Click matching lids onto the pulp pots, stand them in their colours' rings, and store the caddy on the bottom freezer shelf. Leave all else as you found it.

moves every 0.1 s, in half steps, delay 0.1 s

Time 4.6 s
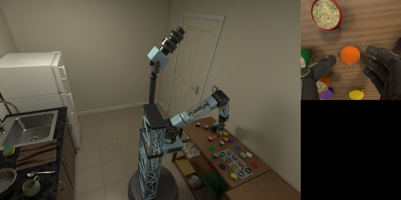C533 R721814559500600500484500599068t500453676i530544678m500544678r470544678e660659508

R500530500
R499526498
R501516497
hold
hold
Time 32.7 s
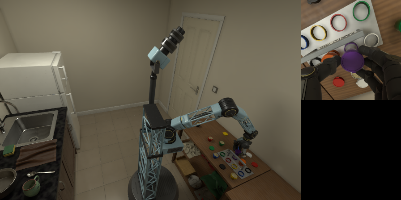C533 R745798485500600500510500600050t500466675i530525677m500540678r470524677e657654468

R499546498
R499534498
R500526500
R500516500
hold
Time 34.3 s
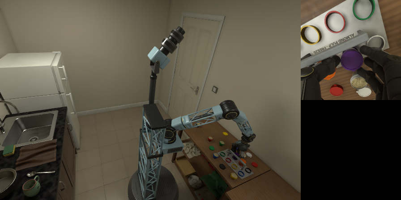C533 R745806486500600500510500600059t500462676i530530678m500544678r470529677e661659468

R535426508500478500500
R566458518501460502500m500498500r500503500
R585496522501448502500
R593518523500442500500m500497500r500501500
R596530525499438498500m500497500
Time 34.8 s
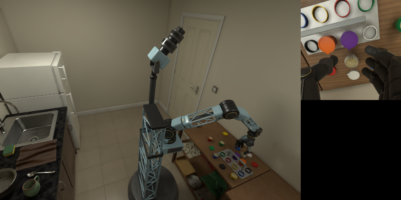C533 R757792489500600500485500599066t500457676i530540678m500546678r470540678e662660467

R600534528499438498500m500497500
R597532527499442498500m500497500
R590528526501446497500m500497500
R578526521501460497500
R563522517
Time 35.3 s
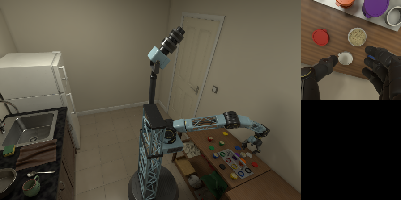C533 R782799496499600500436499577062t500457676i530541678m500542678r470540678e677688471

R541514512499496498500
hold
hold
R499500498
Rr500501500
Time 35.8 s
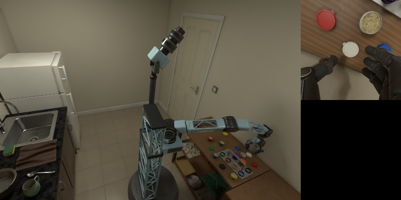C533 R791802498500600500430500571061t500457676i530541678m500541678r470540678e682702477

R500518500t500496500i500504500m500504500r500504500
R497542499
R496560497r500504500
R497560499
R497548499
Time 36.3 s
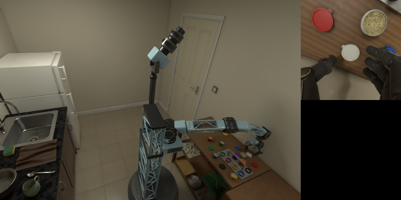C533 R791809498500600500430500571067t500454676i530544678m500544678r470544678e682706477

R498542501
R500528500
R500512500
hold
hold
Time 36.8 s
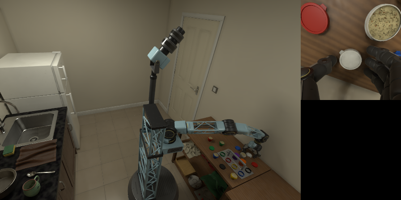C533 R790818498500600500430500571068t500453676i530544678m500545678r470545678e683711477

Rt500502500i500498500m500498500r500498500
R500506500t500506500i500495500m500494500r500495500
Rt500509500i500491500m500491500r500491500
Rt500510500i500490500m500488500r500490500
R498506501t500503500i500499500m500498500r500499500
Rt500506499i500498500m500498500r500498500
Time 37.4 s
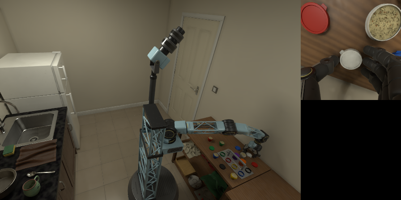C533 R791818498500600500430500571055t500460676i530535678m500538678r470536678e683711477

Rt500506499i500499500m500498500r500498500
hold
Ri500497500
R498502501m500497500
R498478501t500504499r500499500
R496450502m500496500
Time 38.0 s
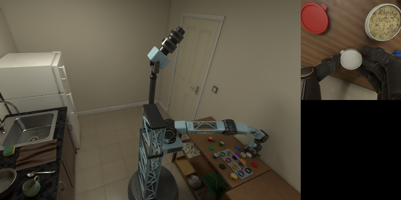C533 R791818498500600500430500572051t500463676i530534678m500538678r470534678e683711477

R485418496500502500500i500499500r500499500
R468410493500504500500m500495499r500499500e474406468
R445428486500506500500
R424454485500508500500t500504500
R424474485501510502500m500495499
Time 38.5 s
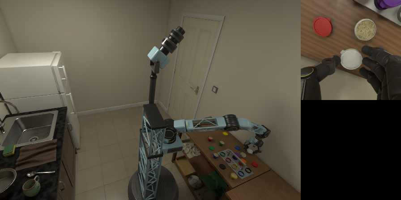C533 R784801496501600500432500573051t500464675i530533678m500538678r470533678e678691471

R438480485501508502500
R460490490501506502500i500499500m500494499r500499500
hold
hold
hold
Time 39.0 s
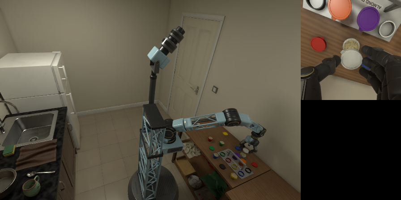C533 R770796493501600500437500577051t500464676i530532678m500538678r470533678e671675465

hold
R492514493
R484528485
R483534484
R490530489
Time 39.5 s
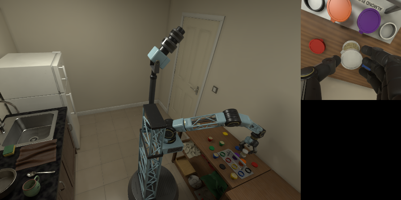C533 R769800492500600500437500577051t500464676i530532678m500538678r470532678e671676464

R496528495
R497528499
R497526499
R500522500
R502512499
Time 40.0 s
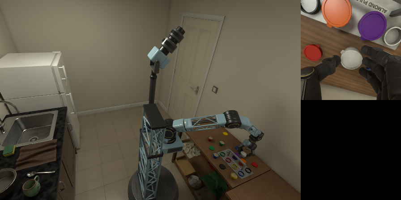C533 R767807491500600500437500577051t500464676i530532678m500538678r470532678e672679463

hold
hold
R500506500t500507499i500498500m500492499r500498500
R502506499t500518495i500492498m500486497r500492498
R501508497t500530489i500486496m500479495r500485496
R501508497t500534487i500485496m500475494r500485496
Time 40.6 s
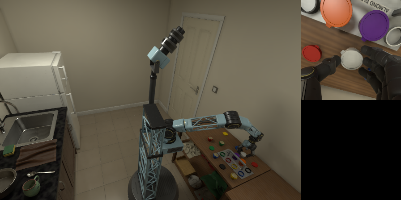C533 R768808490500600500437500577050t500465676i530529677m500539678r470530677e672679463

Rt500533487i500488497m500470493r500487497
Rm500469492
Rr500488496
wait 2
R500514500
R500520500
R500524500
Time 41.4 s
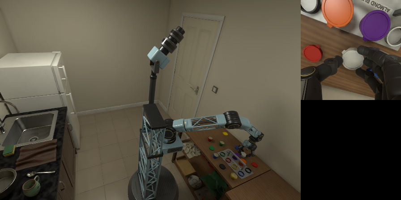C533 R768808490500600500437500577048t500469674i530523676m500540678r470524676e672680463

R500528500t500533487i500490497m500473495
hold
hold
R500526500
hold
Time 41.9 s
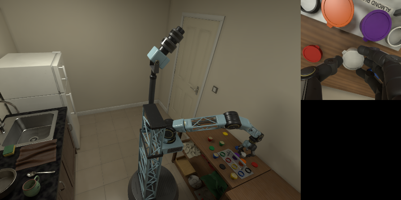C533 R768809490500600501437500577048t500469674i530523676m500541678r470525676e673680463

Rt500525491i500492498m500479496r500491498
R498524501t500509497i500497499m500493499r500497499
R498522501t500499500i500500501m500500501r500500501
R498518501t500501500i500499500m500499500r500499500
R500514500t500501500i500499500m500499500r500499500
R500506500t500499501i500503502r500502501
Rt500502500i500502501m500497499r500501501
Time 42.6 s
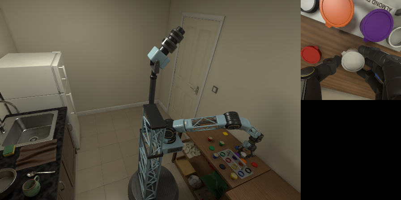C533 R768810490500600501437500577053t500466675i530524676m500542679r470526677e673681463

Rt500506499i500500501m500495499r500499500
Rt500508498i500497499r500497499
hold
Rt500507499r500497500
R498498501t500508499i500496500m500494500r500496500
R498474501t500510498i500495499m500493499r500495499
R496444502500498500500
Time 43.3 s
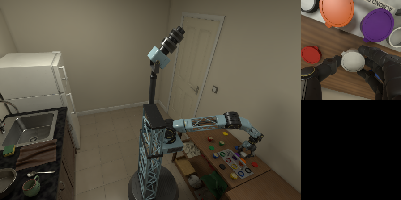C533 R768811490500600500437500577052t500467675i530526677m500542678r470527677e673681463

R486416507500494500500t500511497i500494498m500492499r500494498
R467408515500488500500r500494499
R440424528498480501500
R417446539498472501500
R405472547501468502500
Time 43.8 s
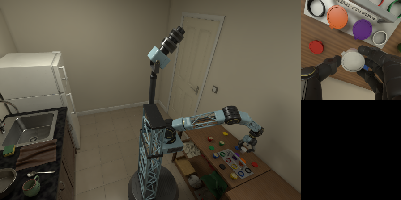C533 R761792493501600500430500572051t500467675i530525677m500542678r470526678e665666463

R406486544501468502500
R423496534501474502500
R444498526501480502500
R471500514
R491500504
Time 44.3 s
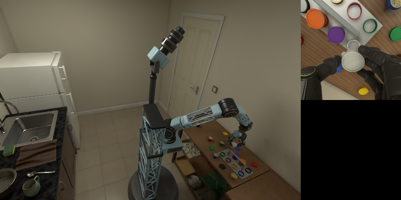C533 R741788502501600500415501553051t500467675i530525677m500542678r470526678e654651463

hold
hold
R504522498
R505546496e522530494
R505566496e528538493
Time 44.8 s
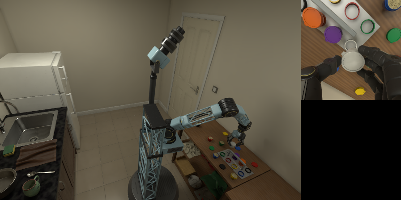C533 R739789504500600500414500551051t500467675i530525677m500542678r470526678e655652463

R503570496
R501560497
R500546500
R499534498
R499526498
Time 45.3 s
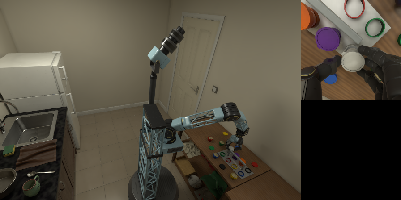C533 R739805503499600500414499551051t500467675i530525677m500542678r470526678e662661462

R499514498
R500504500
hold
hold
Rt500508498i500496499m500495500r500496499
Rt500503500i500499500m500498500r500498500
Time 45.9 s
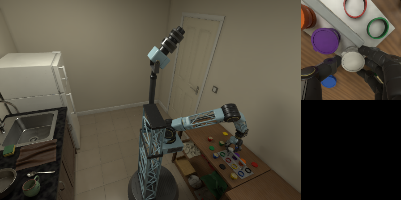C533 R739809503500600500414500551052t500467675i530525677m500542678r470526678e663663462

R498502501t500499500i500501500m500501500r500501500
hold
Rt500499500i500501500m500501500r500501500
Ri500501500m500501500r500502500
Rt500497500i500504500m500503500r500504500
Rt500493500i500511500m500506500r500510500
Rt500490500i500517501m500507500r500513500
Rt500493500i500512501m500504500r500510500
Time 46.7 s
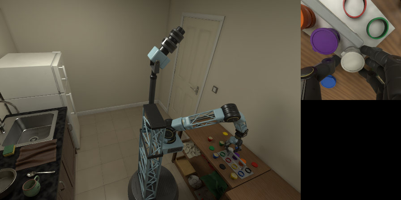C533 R739809503500600500414500551062t500462676i530532677m500547678r470533678e663663463

Rt500497500i500506501m500501500
Rm500498500
hold
Rm500497500
R498498501m500497500
Rm500497500
R498496501m500497500
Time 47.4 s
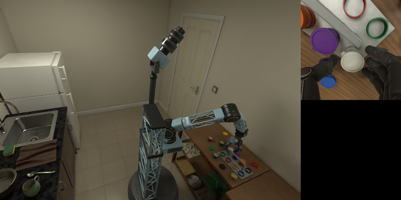C533 R739809503500600500414500551066t500457676i530541678m500546678r470541678e663663463

R498488501m500497500
R498474501m500496500
R498442501
R501418506
R509426533500510500500
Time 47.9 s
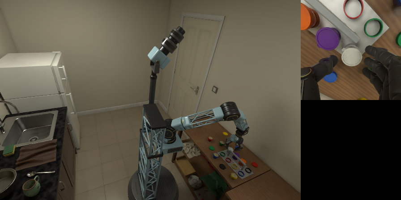C533 R739800503500600500414500551062t500457676i530541678m500542678r470541678e660659462

R520454566500522500500
R531488594498534501500
R533506604498542501500
R532518606500546500500
R532520606500544500500
